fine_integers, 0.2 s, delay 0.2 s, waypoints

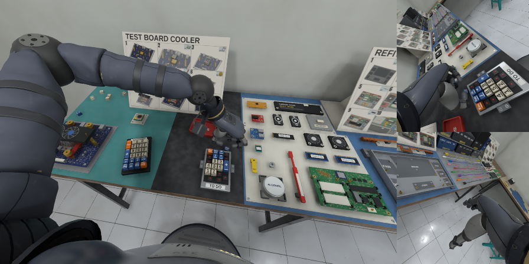R 109 -700 1007, 0 0 -100, 53 -85 0, 96, tips 15 -12 123, 21 106 124, 4 106 125, -13 107 122, -28 104 102. L 415 -38 910, 0 4 -100, 2 100 4, 15, tips 17 -25 106, 17 -68 108, 6 -43 74, -10 -40 66, -22 -39 60. Base. Camera 125 12 1337, 61 10 -78, 16 -99 0
10909,-70038,100700,-30202,-8633,13,9600,1495,-1204,12307,2111,10565,12424,395,10633,12532,-1254,10669,12163,-2815,10436,10223,41452,-3795,91000,342,31388,667,1537,1734,-2542,10624,1725,-6818,10755,649,-4342,7400,-966,-4032,6587,-2153,-3887,5984,0,0,0

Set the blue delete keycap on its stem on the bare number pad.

10859,-69986,100697,-30187,-8721,-9,9600,1492,-1200,12307,2112,10562,12425,393,10631,12533,-1256,10665,12164,-2816,10434,10224,41591,-4553,91156,342,31377,115,1366,1732,-2666,10588,1743,-6802,10811,627,-4340,7438,-969,-4039,6565,-2114,-3933,5946,2,-1,-3
